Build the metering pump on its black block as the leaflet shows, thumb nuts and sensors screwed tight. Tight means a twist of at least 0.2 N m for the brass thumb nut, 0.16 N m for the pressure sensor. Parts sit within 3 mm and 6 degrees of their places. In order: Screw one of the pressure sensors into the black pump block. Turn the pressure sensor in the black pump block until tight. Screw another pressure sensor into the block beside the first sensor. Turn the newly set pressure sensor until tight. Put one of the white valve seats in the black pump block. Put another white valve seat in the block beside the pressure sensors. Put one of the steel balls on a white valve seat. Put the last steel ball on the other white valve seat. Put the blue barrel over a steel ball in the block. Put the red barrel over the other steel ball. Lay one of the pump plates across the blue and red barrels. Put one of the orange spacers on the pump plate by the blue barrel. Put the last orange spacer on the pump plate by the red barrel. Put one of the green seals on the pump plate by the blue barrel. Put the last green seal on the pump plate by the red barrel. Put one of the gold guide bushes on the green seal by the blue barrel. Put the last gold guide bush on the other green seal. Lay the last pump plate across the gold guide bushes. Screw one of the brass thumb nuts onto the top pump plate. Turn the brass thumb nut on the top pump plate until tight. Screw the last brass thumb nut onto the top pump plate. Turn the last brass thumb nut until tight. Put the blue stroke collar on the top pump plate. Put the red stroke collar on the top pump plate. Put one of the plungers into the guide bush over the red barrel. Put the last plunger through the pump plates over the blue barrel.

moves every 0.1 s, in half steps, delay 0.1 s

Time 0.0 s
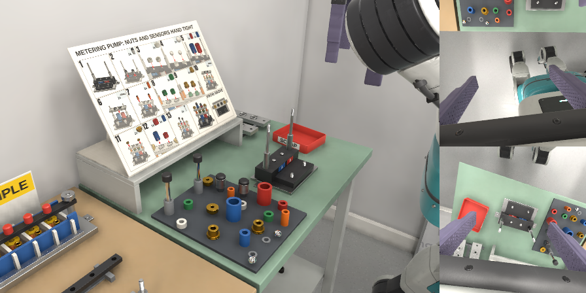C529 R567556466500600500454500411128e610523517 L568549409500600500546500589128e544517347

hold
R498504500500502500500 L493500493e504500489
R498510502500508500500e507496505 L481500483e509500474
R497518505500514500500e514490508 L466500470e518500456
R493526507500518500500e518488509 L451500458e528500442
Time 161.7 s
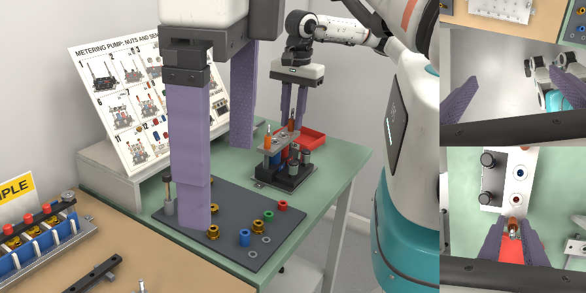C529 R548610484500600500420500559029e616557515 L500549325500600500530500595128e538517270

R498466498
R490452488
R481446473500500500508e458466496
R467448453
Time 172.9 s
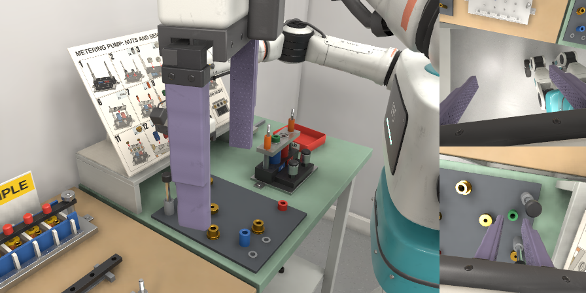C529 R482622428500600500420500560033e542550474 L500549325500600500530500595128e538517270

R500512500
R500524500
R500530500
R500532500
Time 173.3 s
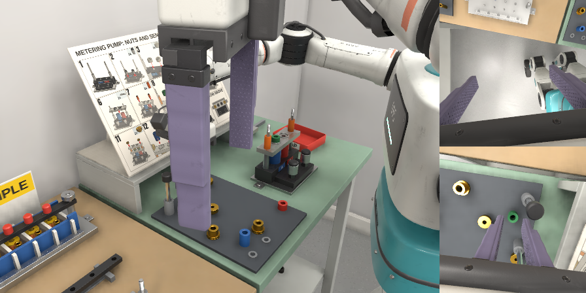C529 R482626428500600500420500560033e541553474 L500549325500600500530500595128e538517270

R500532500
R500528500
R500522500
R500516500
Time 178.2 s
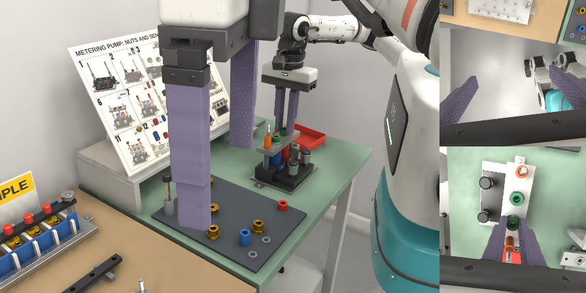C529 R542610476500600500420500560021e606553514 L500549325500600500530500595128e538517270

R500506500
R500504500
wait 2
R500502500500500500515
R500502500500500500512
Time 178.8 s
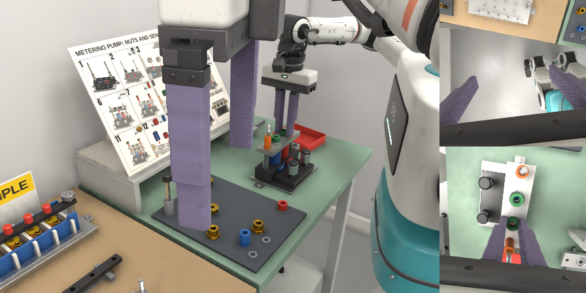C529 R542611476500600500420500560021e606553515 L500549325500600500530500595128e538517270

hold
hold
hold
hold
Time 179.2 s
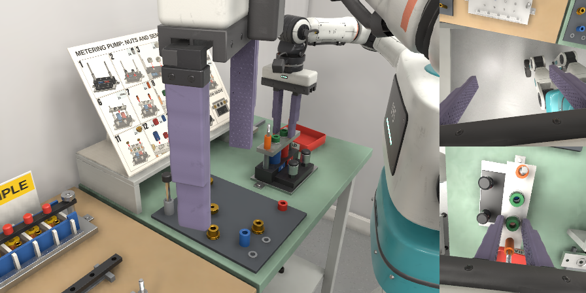C529 R542612476500600500420500560033e606553515 L500549325500600500530500595128e538517270

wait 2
R499486496
R500470492
R503460475
R503458453
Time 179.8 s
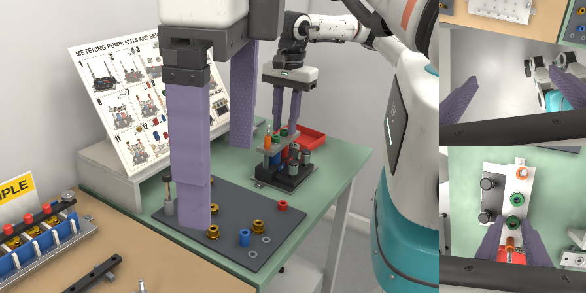C529 R542607475500600500420500560033e604551514 L500549325500600500530500595128e538517270

R501466431e455464488
R500480413
R496494405
R490506404
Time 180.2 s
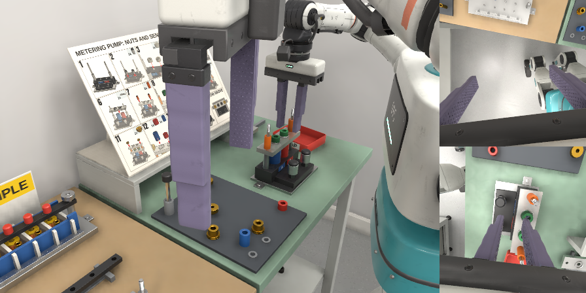C529 R542601458500600501420499560033e591544511 L500549325500600500530500595128e538517270

R484514405
R478520406e416476457
R471524410e417480449
R467528413e418488442
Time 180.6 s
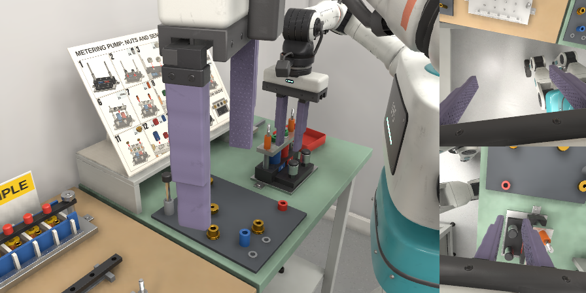C529 R538604438500600501420500560033e572538501 L500549325500600500530500595128e538517270

R462532416
R456536421
R456538427
R457538437
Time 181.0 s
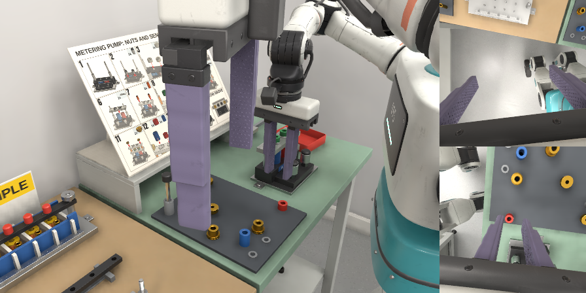C529 R529612419501600501420500560033e554539487 L500549325500600500530500595128e538517270

R462538450
R471534465
R480528479
R490522490
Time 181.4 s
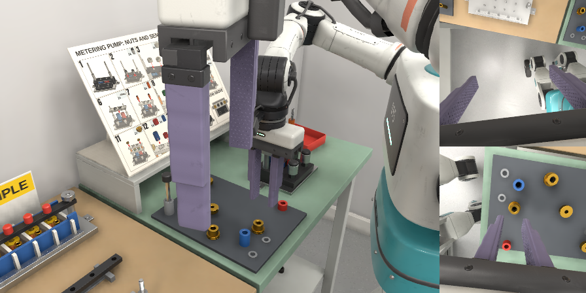C529 R522619409501600500420500560033e547543479 L500549325500600500530500595128e538517270

R495512497
hold
hold
R500500500
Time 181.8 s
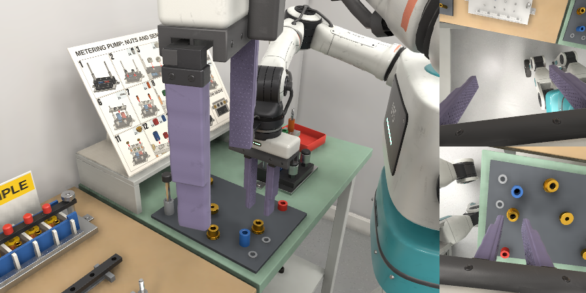C529 R521622409500600500420500560033e546544479 L500549325500600500530500595128e538517270

R500502500
R500514500
R500530498
R500536498
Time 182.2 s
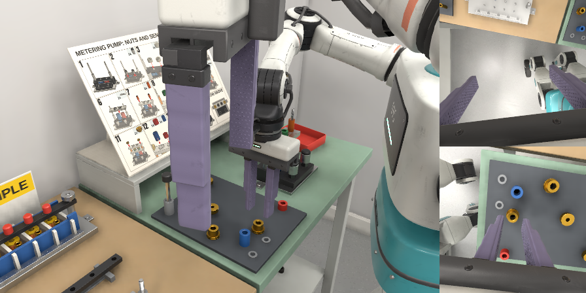C529 R521625409500600500420500560033e546545478 L500549325500600500530500595128e538517270

R500534500
R500530500e495510495
R500524500e497504496
R500518500
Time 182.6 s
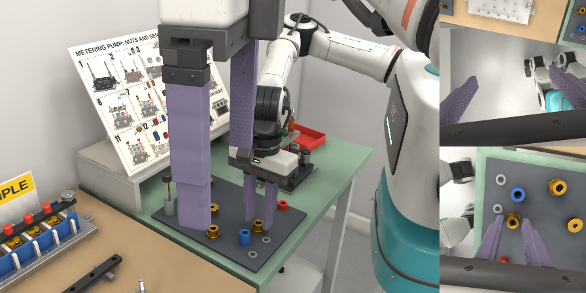C529 R520632408500600500420500560033e545548478 L500549325500600500530500595128e538517270

R500512502
R500504500
hold
R500500500500500500467
hold
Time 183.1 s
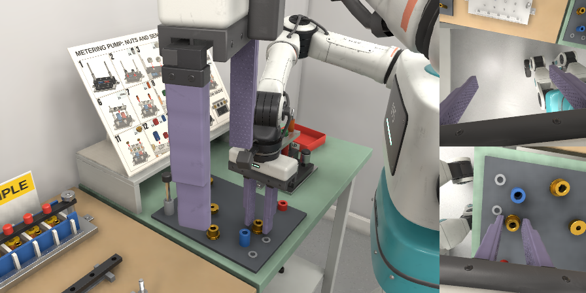C529 R520633409500600500420500560033e545549478 L500549325500600500530500595128e538517270

R500500500
hold
hold
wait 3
R504486501
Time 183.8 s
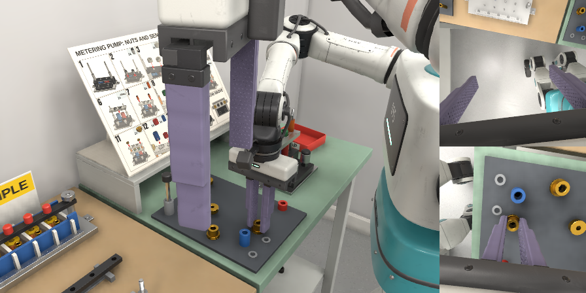C529 R520633409500600500420500560021e545549478 L500549325500600500530500595128e538517270

R511470504
R527456513
R545450522
R561448529
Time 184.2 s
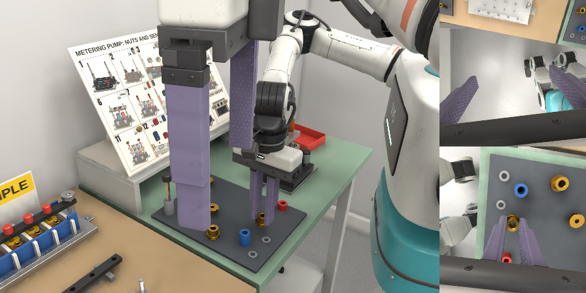C529 R525626410500600500420500560021e549544482 L500549325500600500530500595128e538517270

R573450539
R574452549
R572454560
R562456570
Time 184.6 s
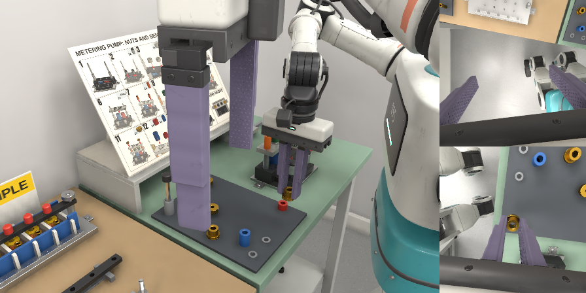C529 R541615420499600500420499560021e562539494 L500549325500600500530500595128e538517270

R549460578e592494564
R529464588e599504561
R508466594
R486472596
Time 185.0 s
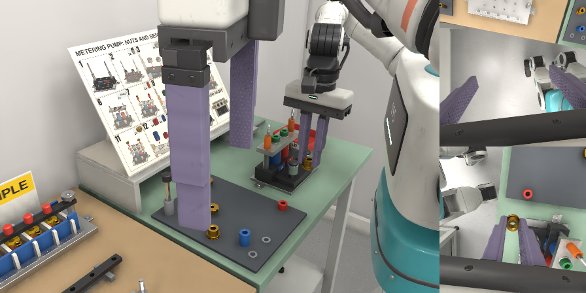C529 R550606437499600499420500560021e584540508 L500549325500600500530500595128e538517270

R469478595
R458484587
R451490576
R455498562
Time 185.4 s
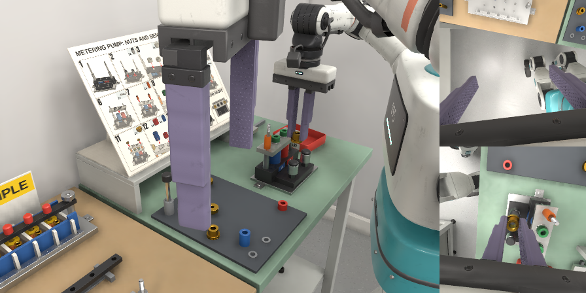C529 R543602457500600499420501560021e594546512 L500549325500600500530500595128e538517270

R461502550
R472508534
R481510520
R492506510
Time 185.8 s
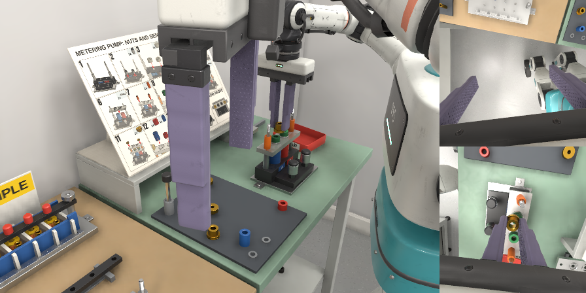C529 R536603467500600500420500560021e595548512 L500549325500600500530500595128e538517270

hold
hold
hold
R500506500
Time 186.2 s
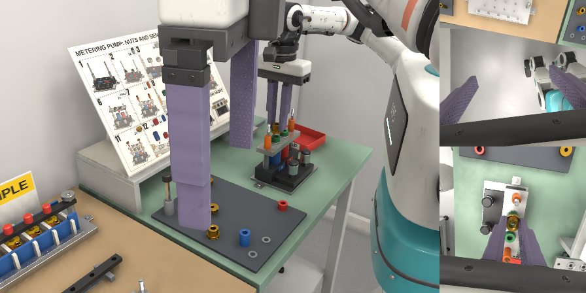C529 R536603468500600500420500560021e595548512 L500549325500600500530500595128e538517270

R500510500e502496500
R500512500
R500510500
R500512500
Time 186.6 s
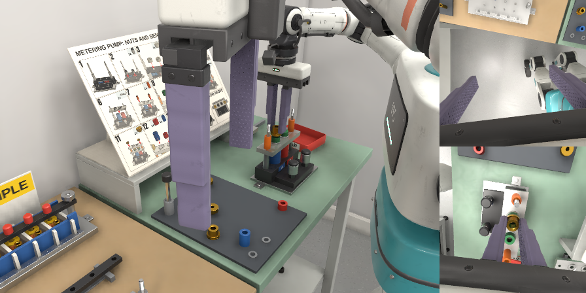C529 R536605468500600500420500560021e595548512 L500549325500600500530500595128e538517270

R500510500
R500508500
R500506500
R500504500
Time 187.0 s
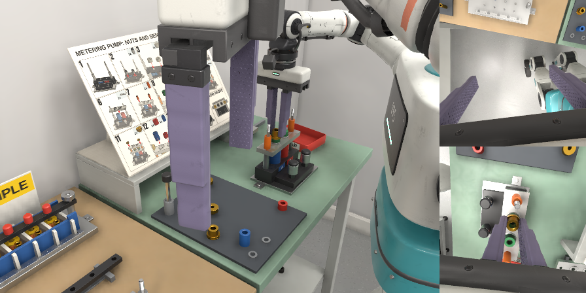C529 R536607468500600500420500560021e595548513 L500549325500600500530500595128e538517270

hold
hold
R500504500500500500515
R500504500500500500512
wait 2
R500500500
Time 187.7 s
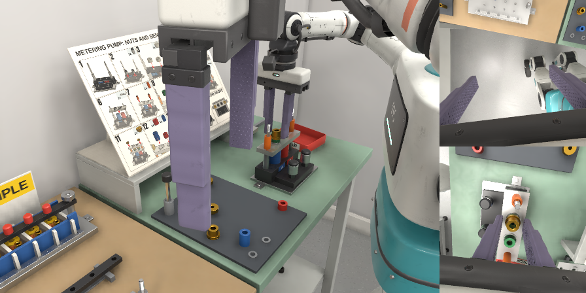C529 R536608468500600500420500560036e595549513 L500549325500600500530500595128e538517270

hold
hold
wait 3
R500484500
R500466500
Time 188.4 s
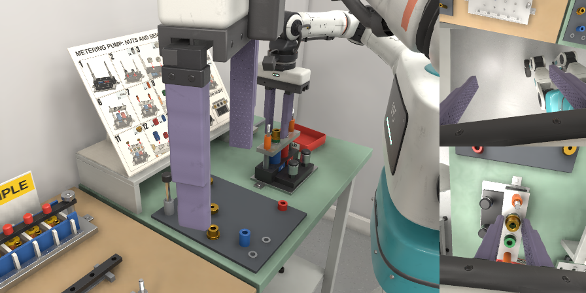C529 R536607468500600500420500560033e595548513 L500549325500600500530500595128e538517270

R498450498
R496440491
R482442467
R464456440e437456469
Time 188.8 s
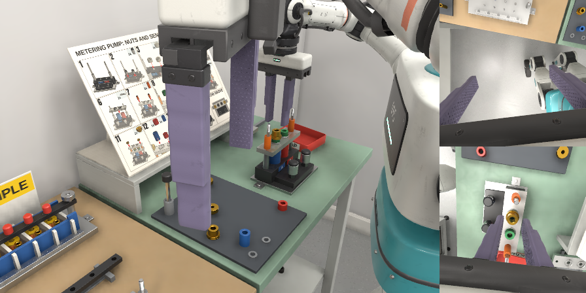C529 R535596466500600500420500560033e591543510 L500549325500600500530500595128e538517270

R455482423
R452504418
R452520418
R452526420
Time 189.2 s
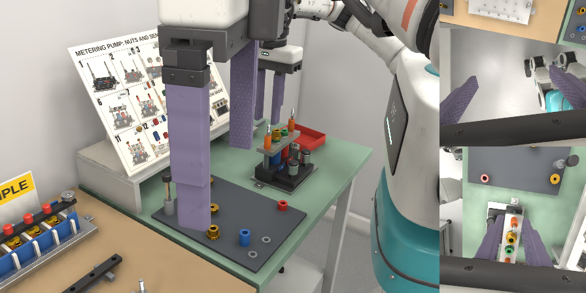C529 R524593449501600500420500560033e573537501 L500549325500600500530500595128e538517270

R452532420
R452536420e435498445
R455540421
R455542425
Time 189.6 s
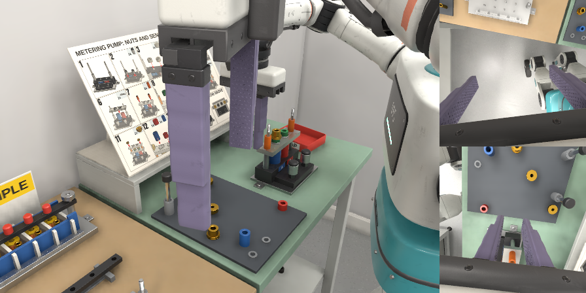C529 R513600431501600501420500560033e557537489 L500549325500600500530500595128e538517270

R455546425
R456548427
R459548433
R462548440
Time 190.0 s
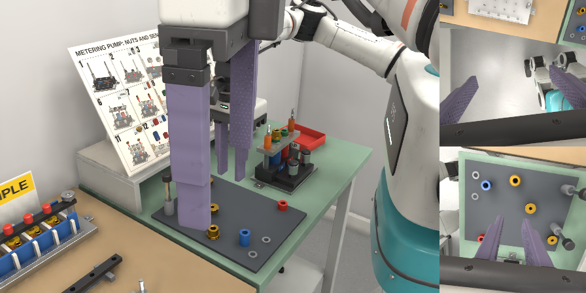C529 R504610415501600500420500560033e544541474 L500549325500600500530500595128e538517270

R471544453
R477538466
R486532478
R491522487
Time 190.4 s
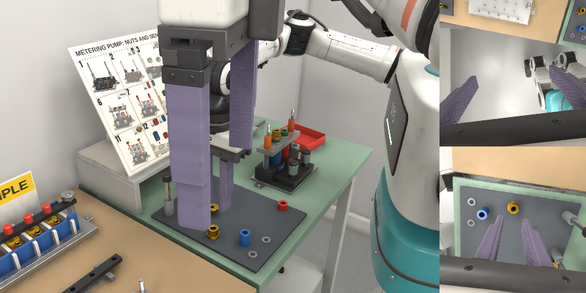C529 R497619405501600500420500560033e539546466 L500549325500600500530500595128e538517270

R497512494
hold
hold
hold
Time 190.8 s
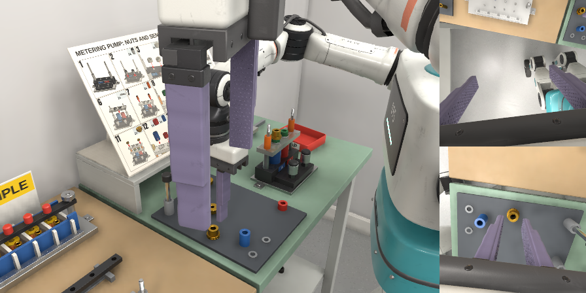C529 R497622404500600500420500560033e539547466 L500549325500600500530500595128e538517270

R498514502
R498530502
R500538500
R500536500
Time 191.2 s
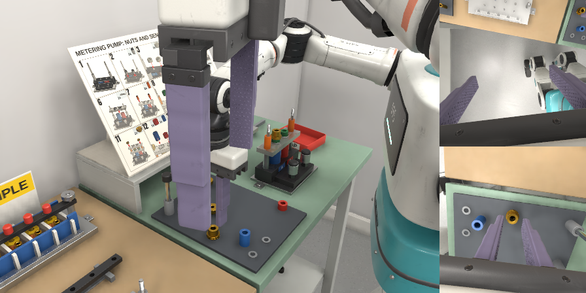C529 R497627404500600500420500560033e538550466 L500549325500600500530500595128e538517270

R500530500
R500524500
R500518500
R500512500
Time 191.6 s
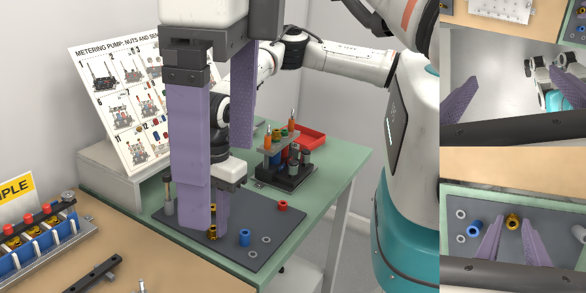C529 R497633404500600500420500560033e538553466 L500549325500600500530500595128e538517270

hold
hold
R500500500500500500467
hold
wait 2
